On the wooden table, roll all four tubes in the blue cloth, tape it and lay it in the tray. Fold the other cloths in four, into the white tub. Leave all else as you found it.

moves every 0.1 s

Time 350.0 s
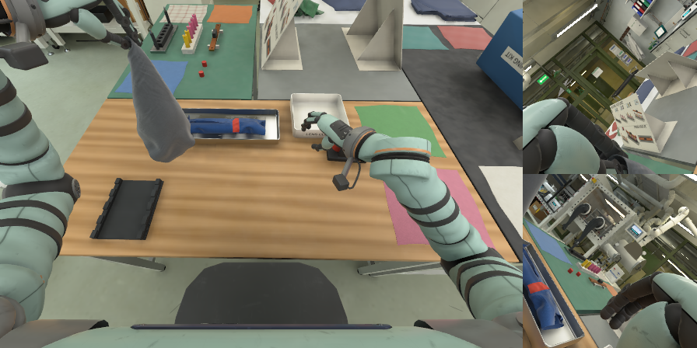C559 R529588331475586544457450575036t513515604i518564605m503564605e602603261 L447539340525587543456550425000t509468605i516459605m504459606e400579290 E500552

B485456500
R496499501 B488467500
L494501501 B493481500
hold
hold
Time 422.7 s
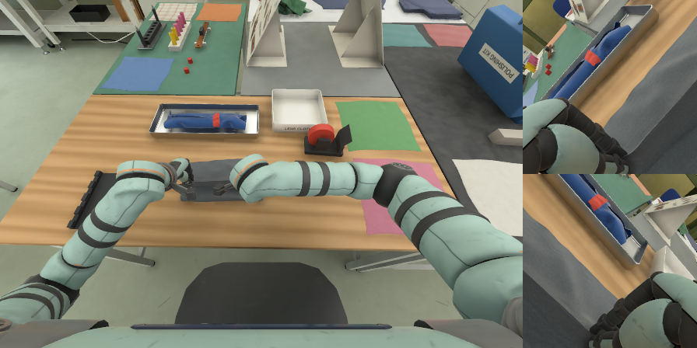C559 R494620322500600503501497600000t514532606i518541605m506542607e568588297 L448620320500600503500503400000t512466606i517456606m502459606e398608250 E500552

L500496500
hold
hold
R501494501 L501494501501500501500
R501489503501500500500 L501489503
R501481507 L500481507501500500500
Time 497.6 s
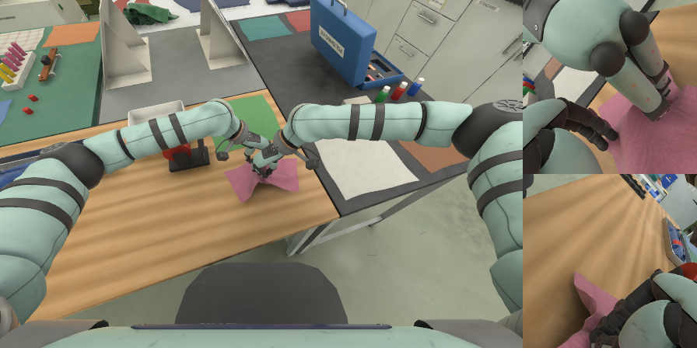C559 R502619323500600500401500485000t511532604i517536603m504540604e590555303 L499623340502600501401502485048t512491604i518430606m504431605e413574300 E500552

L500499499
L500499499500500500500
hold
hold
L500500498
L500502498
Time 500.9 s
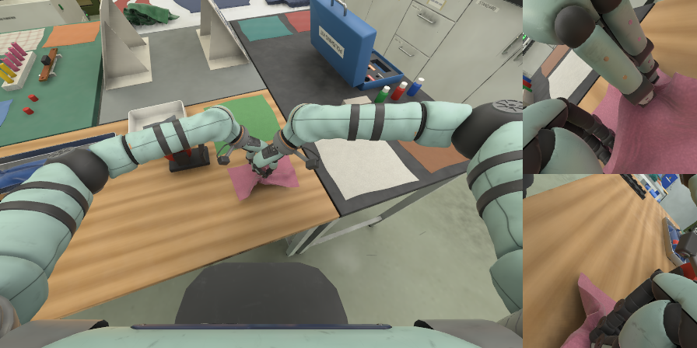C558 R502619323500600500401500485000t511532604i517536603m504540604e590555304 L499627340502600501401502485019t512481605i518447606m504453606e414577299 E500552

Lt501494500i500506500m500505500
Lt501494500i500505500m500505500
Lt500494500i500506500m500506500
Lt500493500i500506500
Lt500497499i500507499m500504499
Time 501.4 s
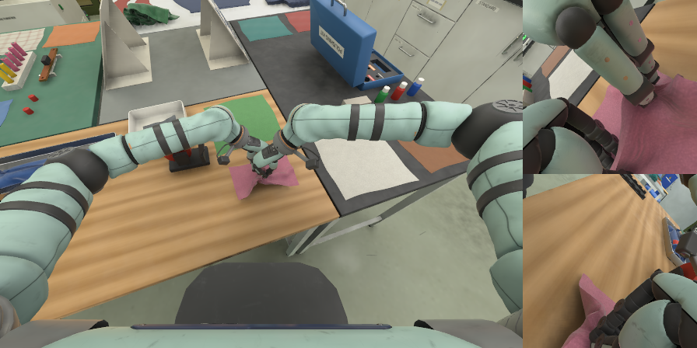C558 R502619323500600500401500485000t511532604i517536603m504540604e590555304 L499627340503600501401503485008t512477605i518454606m504459606e414577299 E500552

Li500508498
Lt501489498i499507498m500504498
Lt502479494i498510495m501507496
Lt503471490i498514493m501509495
Lt503471489i499515493
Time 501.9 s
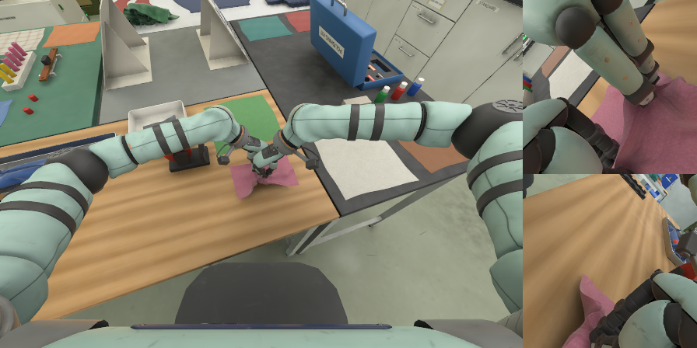C558 R502619323500600500401500485000t511532604i517536603m504540604e590555304 L499627340503600501401503485002t513475605i516459605m504461606e414577299 E500552

Lt503472489i499515493m500509495
hold
Lt503473489i499516492m501510495
hold
hold
hold
Lt503472488
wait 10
L500499499
L500496499
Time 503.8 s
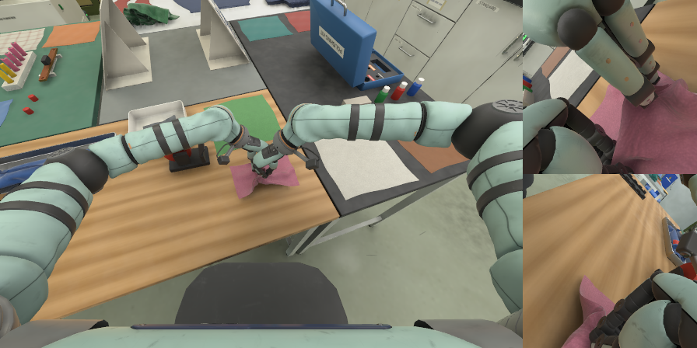C559 R502619323500600500401500485000t511532604i517536603m504540604e590555304 L499627340503600501401503485000t513473605i517459605m504461606e414576299 E500552

L500491500500500501500
L500486501
L500485501500500501500
L500487500
L500490499500500501500
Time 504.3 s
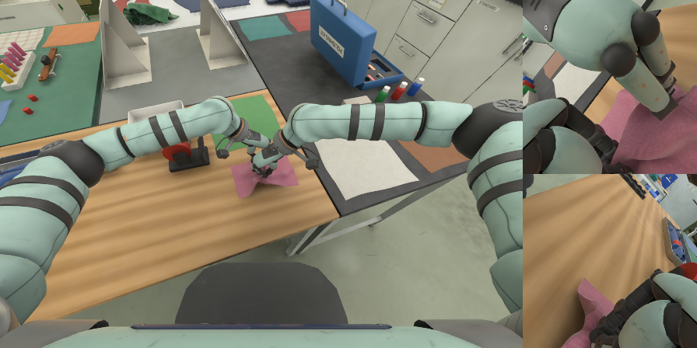C559 R502619323500600500401500485000t511532604i517536603m504540604e590555303 L499621341501600500401501485000t513473605i517459605m504461606e413573301 E500552

L500493499
hold
hold
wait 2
R500497499 L500497499
R500495499 L500495500
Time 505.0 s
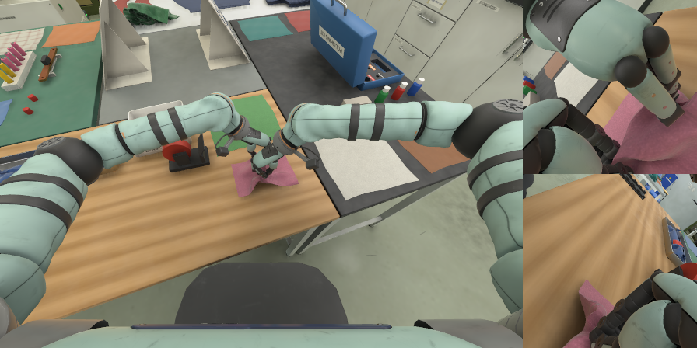C559 R502618323500600500401500485000t511532604i517536603m504540604e590555303 L499620341500600500401500485000t513473605i517459605m504461606e413571301 E500552

R500493498 L500493500
R500490498 L500490499
R500488499 L501488499
R500488499 L501489500
R500490499 L500491500
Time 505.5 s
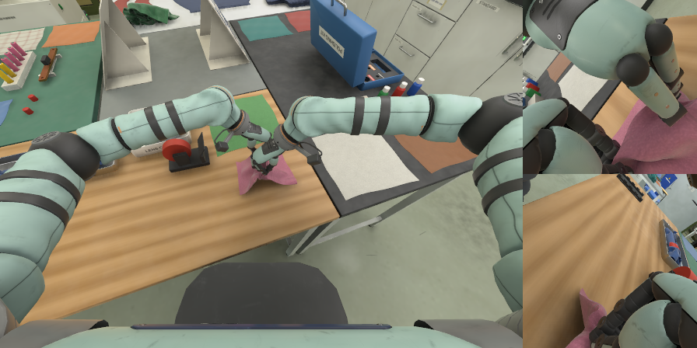C559 R502614323500600500401500485000t511532604i517536603m504540604e590552304 L499615341500600501401500485000t513473605i517459605m504461606e413569302 E500552

R500492499 L500492499
R500494499 L500493499
R500496498 L500495499
R500497498
hold
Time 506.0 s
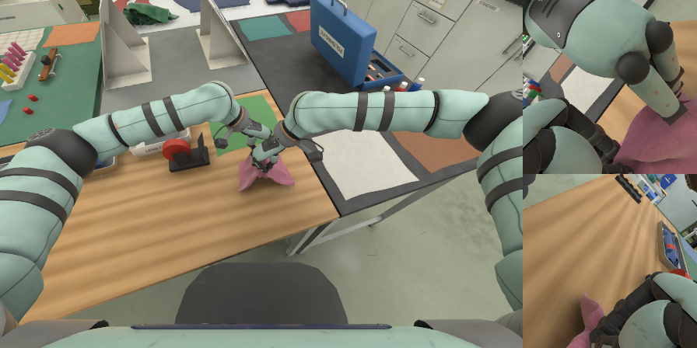C559 R502611323500600500401500485000t511532604i517536603m504540604e591550303 L499613341500600500401500485000t513473605i517459605m504461606e413568302 E500552

hold
hold
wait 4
R500496498 L500495500
R500491499 L500491500
R500483499501500500500 L500484500
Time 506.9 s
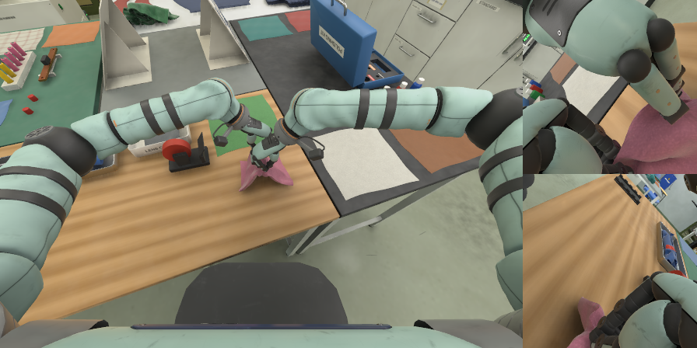C559 R502609323500600500401500485000t511532604i517536603m504540604e591549303 L499611341500600500401500485000t513473605i517459605m504461606e413567303 E500552

R500477499 L500478501501500500500
R500472502502500500500 L500473504502500501500
R500469505 L500471507502500500500
R500471511502500500500 L500473513503500500500
R500475518503499500500 L499476519503499500500
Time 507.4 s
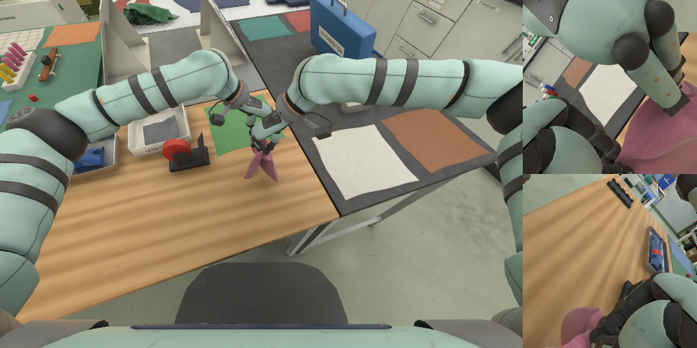C559 R502594327500600504401501485000t511532604i517536603m504540604e591541304 L499597347500600505401500485000t513472605i517459605m504461606e413559305 E500552

R500480524504499500500 L499480525503499499500
R500484527504499499500 L500484528504499499500
R500486528504499499500 L500487528504499499500
R499487528504499499500e486495505 L500487528504499499500
R499487528504499499500 L500487528504499499500
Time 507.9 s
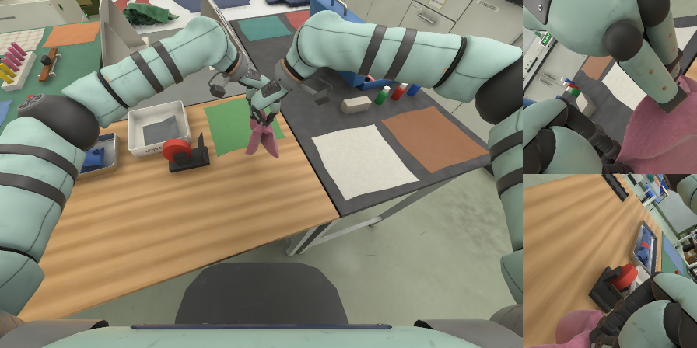C559 R502586343501599511402503483000t511532604i517536603m504540604e586538306 L499589363501599511401503483000t513472605i517459605m504461606e420555308 E500552

R500487528504499499500 L500487528504498499500
R500487528504499499500 L500487528505498499500
R500487528504499499500 L500487528505499500500
R500488527504499499500 L499488527504499500500
R500489524504499499500 L500488524503499499500
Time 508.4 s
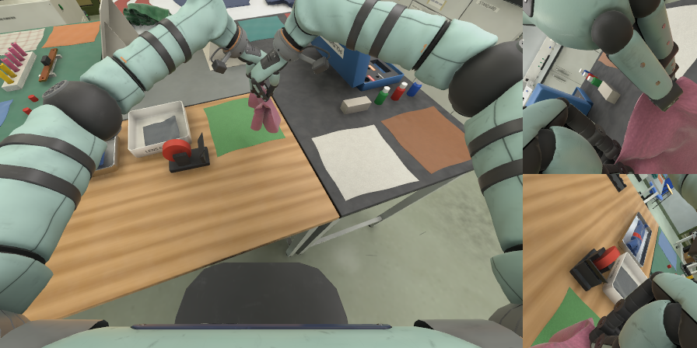C559 R502580359502599517402506481000t511532604i517536603m504540604e577537308 L499583379503598517402506481000t513472605i517459605m504461606e431551311 E500552

R500491519 L500491518503499499500
R500493514502500499500 L500493513503499500500
R500494509 L499494509
R500496505502500500500 L500496504502499500500
R500497502 L500497501
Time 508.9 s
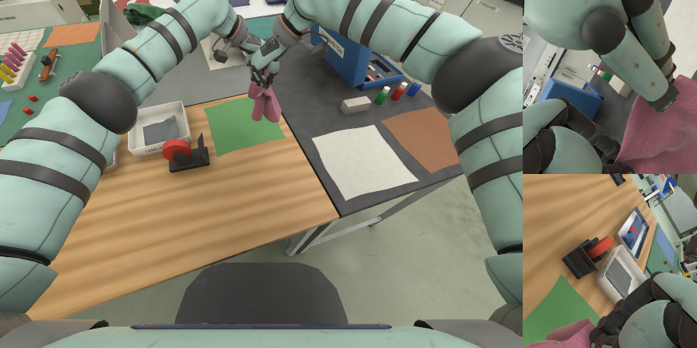C559 R502577366503598520402507480000t511532604i517536603m504540604e570537310 L500581386503598520402507480000t513472605i517460605m504461606e439548311 E500552

R500498499
hold
hold
hold
hold
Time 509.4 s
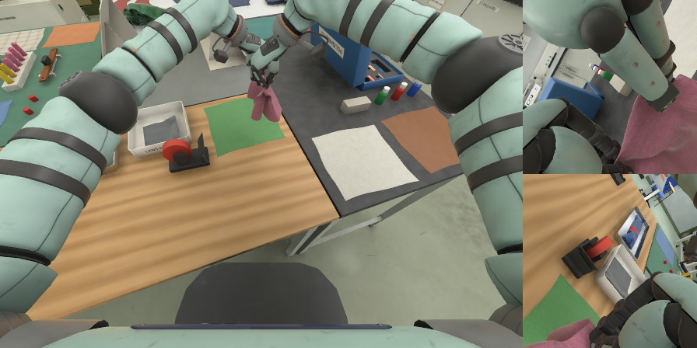C559 R502577366503598520402507480000t511532604i517536603m504540604e570537310 L499581386503598521402507480000t513472605i517460605m504461606e439548311 E500552

L499498497
hold
hold
L500498498499501500500
hold
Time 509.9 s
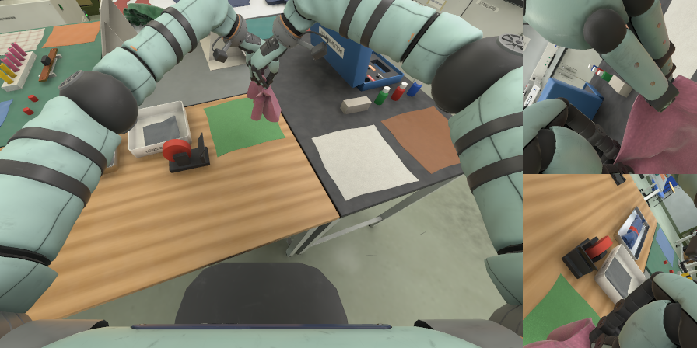C559 R502577366503598520402507480000t511532604i517536603m504540604e570537310 L499581386503598520402507481000t513472605i517460605m504461606e439548311 E500552

L500498497500500500500
hold
hold
hold
hold
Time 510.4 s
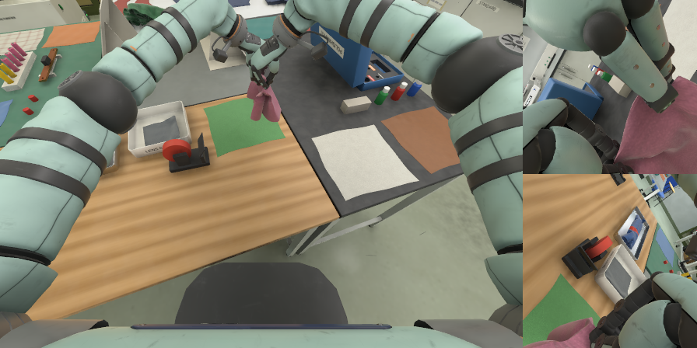C559 R502577366503598520402507480000t511532604i517536603m504540604e570537310 L499581385503598520402507480000t513472605i517460605m504461606e439548311 E500552

hold
hold
B502506504
B507519512
B511533520
B515544526
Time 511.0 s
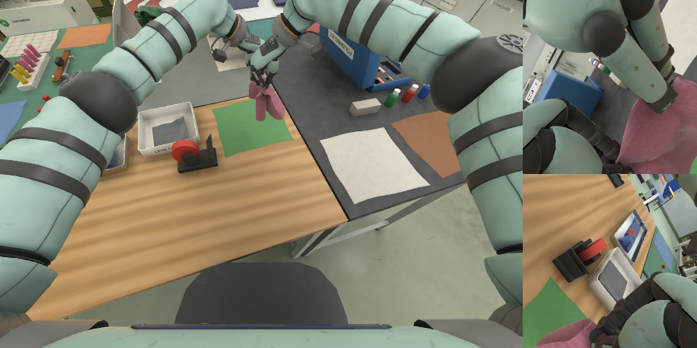C558 R500577367502598520402506480000t511532604i517536603m504540604e566537311 L498580386502598520402506481000t513472605i517460605m504461606e435548312 E500552

B517550530
B516550530
B514543527
B511532520
B506518511
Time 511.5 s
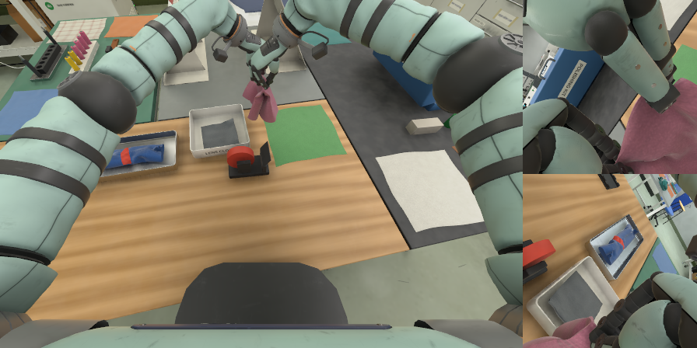C559 R503577366504598520402508480000t511532604i517535603m504540604e574536309 L500581385504598520402508480000t513472605i517460605m504461606e442548310 E500552

hold
hold
hold
hold
hold
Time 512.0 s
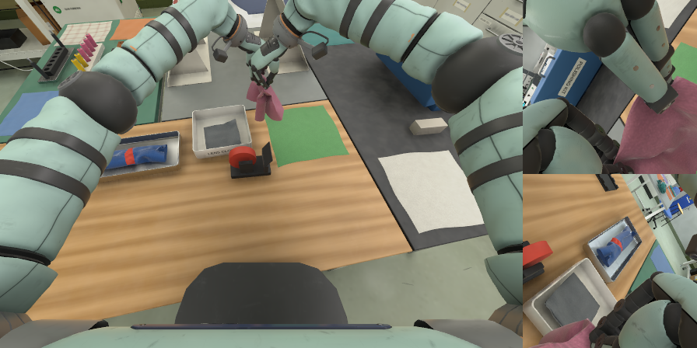C558 R502577366503598520402507480000t511532604i517535603m504540604e569537310 L499581386503598520402507480000t513472605i517460605m504461606e438548312 E500552

hold
hold
hold
hold
hold
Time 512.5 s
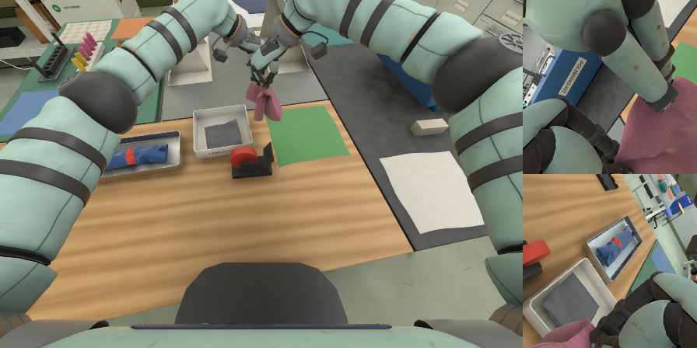C559 R502577366503598520402507480000t511532604i517535603m504540604e570537310 L499581385503598520402507480000t513472605i517460605m504461606e439548311 E500552

hold
hold
hold
hold
R502501498 L502501498
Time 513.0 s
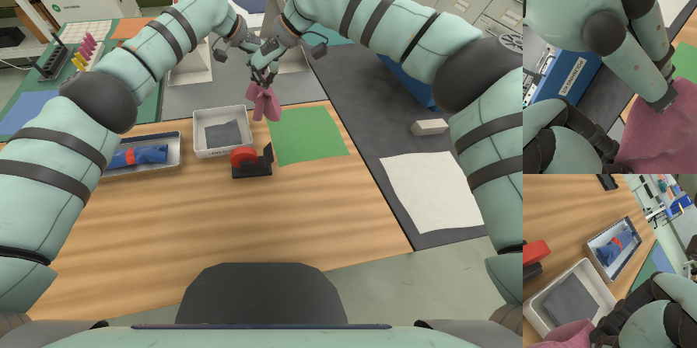C559 R502577366503598520402507480000t511532604i517535603m504540604e570537310 L499581385503598520402507480000t513472605i517460605m504461606e439548311 E500552

R505504499 L504505499
R508510501 L508510500
R511515501 L511515500
R512521501 L511521500
R510525501 L509525500
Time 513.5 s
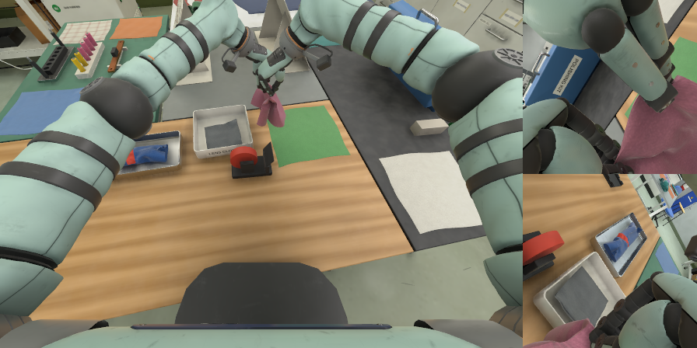C559 R506585367503598520402507480000t511532604i517535603m504540604e573541309 L504589386503598520402507481000t513472605i517460605m504461606e446551311 E500552

R505528500 L504528499
R499527498 L498528497
R489523496 L489522495
R480517494 L481516493
R474510492 L474509492
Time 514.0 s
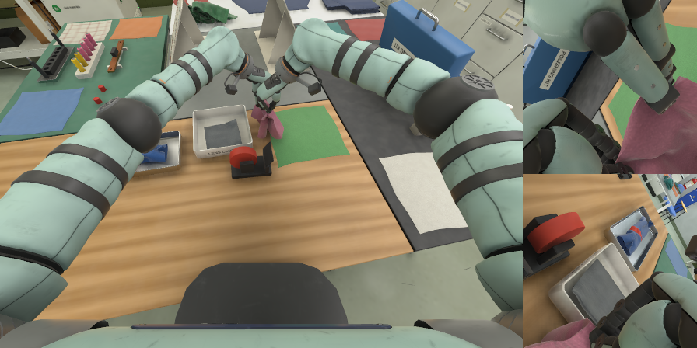C559 R503599366503598520402507480000t511532604i517535603m504540604e571550309 L501603386503598520402507481000t513472605i517460605m504461606e443559310 E500552

R471503492e479500503 L471502492
R470500492e477498503 L470499491
R471500492e475501502 L471500492
R471502492e474503501 L472502493
R472506493 L473505492
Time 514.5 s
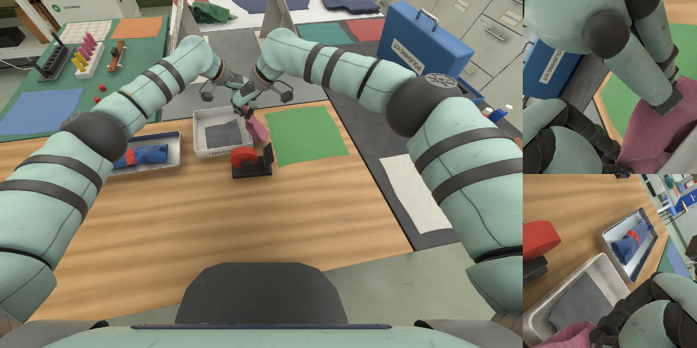C559 R487601363503598520402507480000t511532604i517535603m504540604e560550311 L485605383503598520402507480000t513472605i517460605m504461606e426564307 E500552

R474508493 L476507493e481503494
R478508494 L479507494e486503495
R483507495 L483506495
R487506495 L488504496
R492503496 L492503496
